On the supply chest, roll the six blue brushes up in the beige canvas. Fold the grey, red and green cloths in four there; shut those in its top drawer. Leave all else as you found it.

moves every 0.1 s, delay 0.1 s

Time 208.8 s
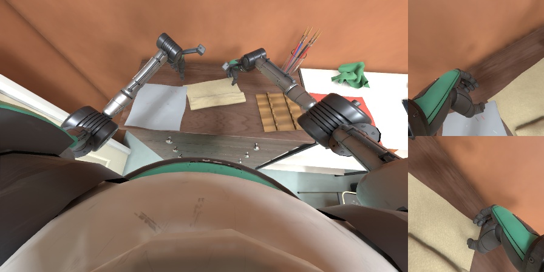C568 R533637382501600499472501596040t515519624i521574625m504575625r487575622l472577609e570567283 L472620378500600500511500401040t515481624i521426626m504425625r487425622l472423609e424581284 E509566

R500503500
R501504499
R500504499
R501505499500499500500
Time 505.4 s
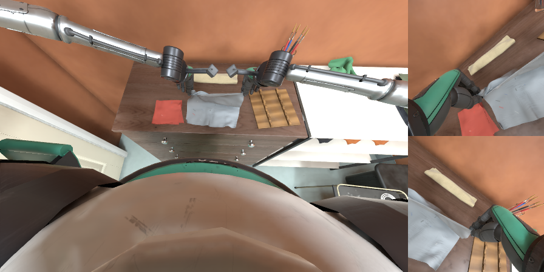C568 R540610340500600497506503600000t514542625i523550626m504550627r488547622l473549609e611544271 L484610344499600496494496400000t514463625i522452625m504452626r488453622l472451609e409520302 E506566

R502516517 L500516517502500500500
R502515517 L500516516
R502515517502500500500 L500515517e510507505
R502515517 L500515517502500500500e511507505
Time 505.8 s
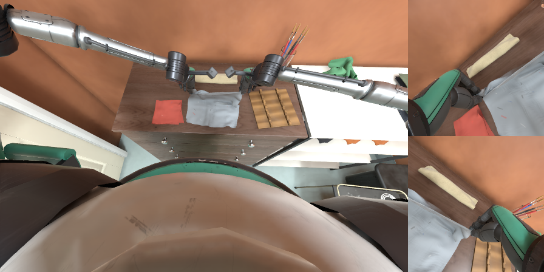C568 R540617347500600498506502600000t514542625i523550626m504550627r488547622l473549609e607547274 L484617351500600498494498400000t514463625i522452625m504452626r488453622l472451609e412525304 E506566

R503515517 L500515518
R502514518 L500515518
R503515518 L500514518
R503514518e490504508 L500514518
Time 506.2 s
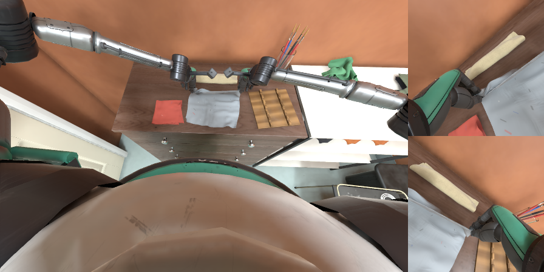C568 R540624355500600499506501600000t514542625i523550626m504550627r488547622l473549609e603550277 L485623359500600499494499400000t514463625i522452625m504452626r488453622l472451609e417528306 E506566

R502513518501500500500e490503508 L500513518
R503511517e490504507 L500512517
R503510515e490504506 L500510516
R502509514e490504506 L500509514
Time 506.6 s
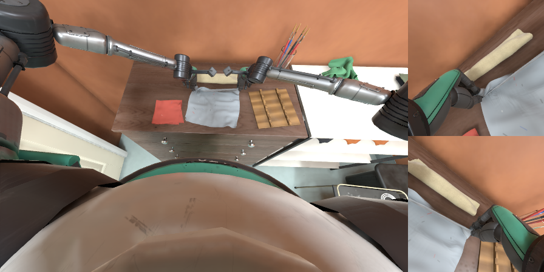C568 R541629362500600500506500600000t514542625i523550626m504550627r488547622l473549609e599551280 L485628366500600499494499400000t514463625i522452625m504452626r488453622l472451609e421532307 E506566

R502508513e491503505 L499508514
R502507512 L499507513
R502505512 L499506511
R502505510 L499505510
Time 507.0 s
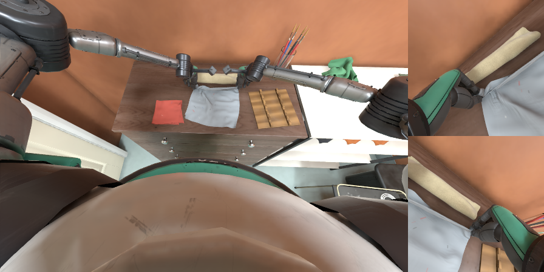C568 R541632367500600500506500600000t514542625i523550626m504550627r488547622l473549609e594553283 L485632372500600499494499400000t514463625i522452625m504452626r488453622l472451609e425535308 E506566

R502504508 L500504509
R502503507 L499503507
L499501504
L499500502
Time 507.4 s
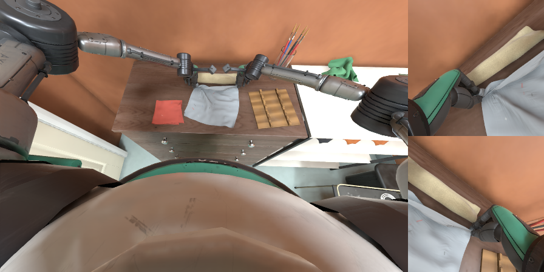C568 R541634371500600500506500600000t514542625i523550626m504550627r488547622l473549609e591554284 L486634375500600499494499400000t514463625i522452625m504452626r488453622l472451609e428537308 E506566

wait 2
L499498500t502488496i499505498m500502499r500498500l500498500
L499497500t502498498i499492502m499493500r499492500l498491501
L499496500t501509499i500484501m500486500r499482501l499482501
L500496500t501513499i500480501m500483500r500485500l500480500
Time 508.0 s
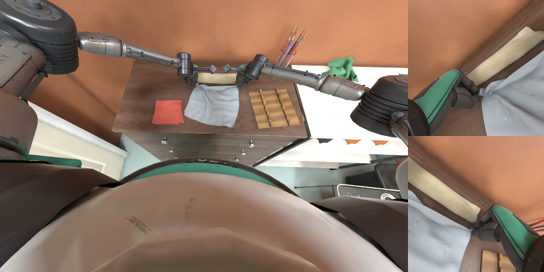C568 R541634371500600500506500600000t514542625i523550626m504550627r488547622l473549609e591554285 L486633375500600500494500400000t514463625i522451625m504450626r488450622l472448609e428537308 E506566

R500500500 L501496499t500513500i499484499m500487500l502487499
L501497499t500507500i499492499m500491500r501492499l501494499
L501498499501499499500m500496500r500494500
Ll500499500
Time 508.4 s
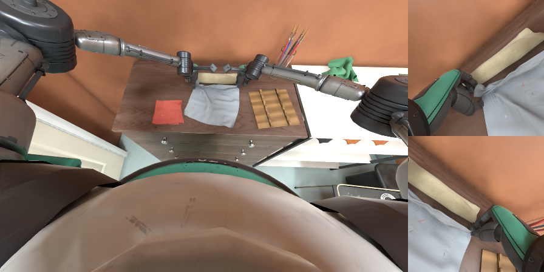C568 R542634371500600500506500600000t514542625i523550626m504550627r488547622l473549609e591554285 L486632375499600500494500400029t515475624i521431626m504433625r488434621l472429609e427536308 E506566

L500500500500500500500
hold
hold
hold
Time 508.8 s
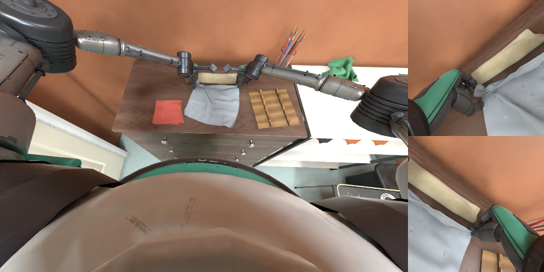C568 R542634371500600500506500600000t514542625i523550626m504550627r488547622l473549609e591554285 L486632375500600500495500400030t515476624i521431625m504431626r487430622l472428609e427536308 E506566

L495494499e496492500
L490488499
L487485499
L487484498499500500500e482493495
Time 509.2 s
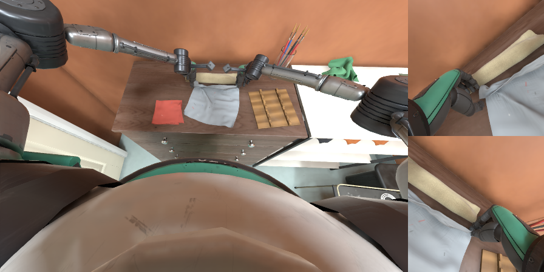C568 R542634371500600500506500600000t514542625i523550626m504550627r488547622l473549609e591554284 L483628374500600500495500400030t515476624i521431625m504431626r487430622l472428609e423533308 E506566

L488483496e480496494
L490484492e482495494
L491484489
L491484486
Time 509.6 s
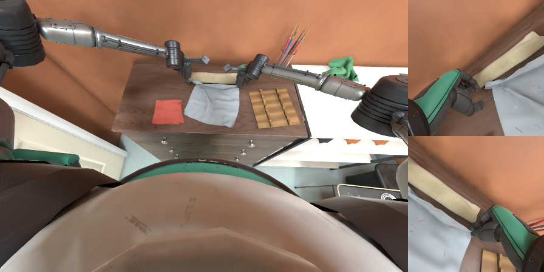C568 R542634371500600500506500600000t514542625i523550626m504550627r488547622l473549609e591554284 L479621372500600500495500400030t515476624i521431625m504431626r487430622l472428609e417531305 E506566

L492486482
L494487481
L496489483
L497492487
